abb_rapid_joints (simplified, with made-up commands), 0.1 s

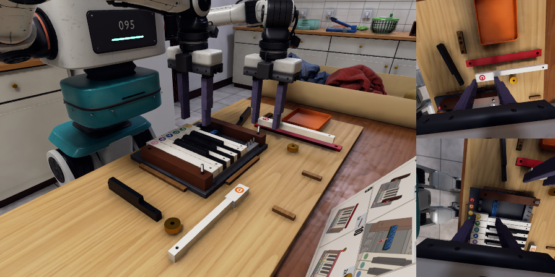R joints 112 12 -101 103 -69 80 -2, 368 12 890, 0 0 -100, 100 -1 0, 58. L joints 100 32 -96 90 99 -89 -33, 496 146 867, 0 -1 -100, 100 -1 0, 49. Torso joints 256. Base. Camera 767 -443 1145, -55 70 -46, 79 62 0
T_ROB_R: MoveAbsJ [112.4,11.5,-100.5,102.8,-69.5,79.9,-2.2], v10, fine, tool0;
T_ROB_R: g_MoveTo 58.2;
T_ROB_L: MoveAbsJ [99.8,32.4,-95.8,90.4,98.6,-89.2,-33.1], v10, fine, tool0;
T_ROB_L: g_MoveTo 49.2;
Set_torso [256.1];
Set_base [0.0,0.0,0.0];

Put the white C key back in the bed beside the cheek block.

T_ROB_R: MoveAbsJ [112.2,17.0,-100.9,99.2,-69.5,82.9,-10.8], v300, fine, tool0;
T_ROB_R: g_MoveTo 22.2;
T_ROB_L: MoveAbsJ [102.5,31.9,-95.4,93.9,100.9,-90.4,-29.2], v150, fine, tool0;
T_ROB_L: g_MoveTo 43.0;
